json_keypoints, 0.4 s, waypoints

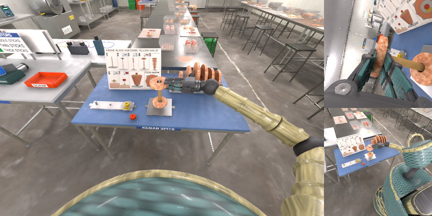R 705 37 904, 11 99 -5, -1 -5 -100, 20. Base. Head 6 47. Camera 130 8 1314, 68 7 -73, 11 -99 0
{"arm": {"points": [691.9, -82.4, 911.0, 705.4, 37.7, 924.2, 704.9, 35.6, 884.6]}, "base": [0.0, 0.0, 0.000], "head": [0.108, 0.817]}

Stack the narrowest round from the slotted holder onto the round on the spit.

{"arm": {"points": [691.4, -82.6, 798.8, 704.8, 37.0, 802.5, 704.6, 36.0, 782.5]}}
